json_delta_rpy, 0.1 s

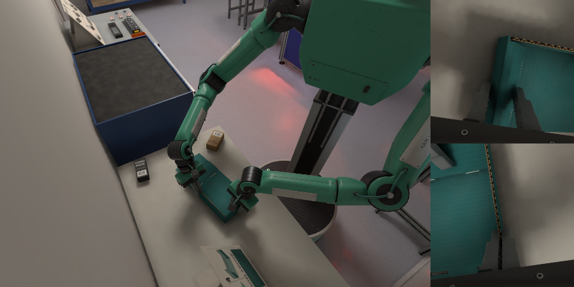R 541 -308 46, 11 43 -89, 97 -23 0, 2. L 507 -149 39, 9 -18 -98, -23 -96 15, 32. Camera 898 31 927, -53 -37 -76, -56 83 -1

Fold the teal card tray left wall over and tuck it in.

{"right": {"grip": 0.00}, "left": {"position": {"x": -0.3, "y": -0.2, "z": -5.5}, "rotation": {"roll": 3.2, "pitch": -0.6, "yaw": 0.0}}}
